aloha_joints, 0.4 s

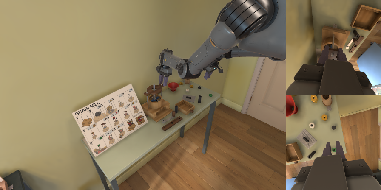R joints -3 22 -12 91 -38 -63 57, 434 -270 143, 26 -1 -97, -6 -100 0, 19. L joints 33 -4 -27 53 -26 -90 -40, 556 94 205, -1 22 -97, -100 -1 0, 31. Torso joints 704. Base. Camera -225 845 908, 65 -47 -59, -63 -77 -9
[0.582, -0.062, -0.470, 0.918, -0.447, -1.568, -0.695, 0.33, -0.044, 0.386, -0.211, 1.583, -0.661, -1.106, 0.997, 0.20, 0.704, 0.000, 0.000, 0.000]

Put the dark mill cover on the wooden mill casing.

[0.589, -0.061, -0.488, 0.886, -0.437, -1.538, -0.693, 0.22, -0.044, 0.386, -0.211, 1.584, -0.661, -1.106, 0.997, 0.20, 0.704, 0.000, 0.000, 0.000]
